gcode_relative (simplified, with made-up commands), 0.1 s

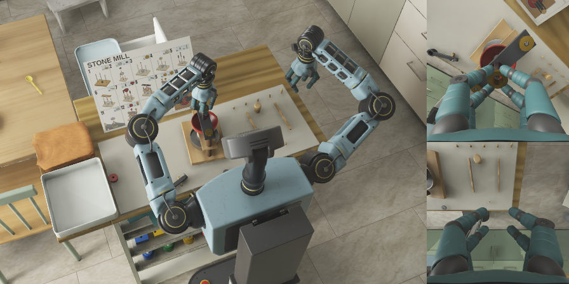R 409 -357 297, 0 0 -100, 1 -100 0, 34, tips 18 -25 131, 19 25 131, -19 24 131, -19 -25 131. L 485 -19 232, 0 0 -100, 60 -80 0, 8, tips 19 10 130, 19 -14 130, -19 -14 131, -19 14 131. Base. Camera -532 362 1649, 51 -21 -83, -37 -93 1

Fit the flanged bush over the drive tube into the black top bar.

T1 G91 G1 X0.0 Y0.0 Z0.0 A0.0 B0.0 C0.0 S33.7
T2 G91 G1 X0.3 Y-0.3 Z-4.3 A0.0 B0.0 C0.0 S0.0
